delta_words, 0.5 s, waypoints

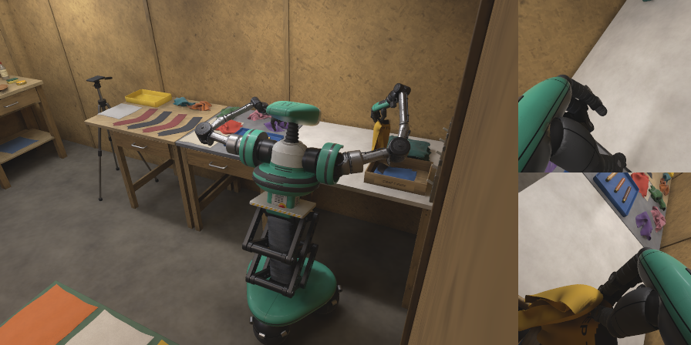R 586 876 1852, 12 98 14, -89 4 46, 0, tips 16 38 124, 21 52 126, 5 52 125, -13 47 122, -28 49 109. L 71 963 2040, 15 99 8, -88 17 -45, 33, tips 15 -13 125, 15 -80 126, 6 -43 74, -10 -40 66, -22 -39 60. Base. Camera 1164, -3 53 85, 100 5 0

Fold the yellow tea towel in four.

R left 78 away 73 tipaway 1 tipleft 2 open 1t503532485i499481491m500490495r500501500l500501500 L right 0 tipaway 0 open 1t500500500m500500500r500500500l501500500 B500500500
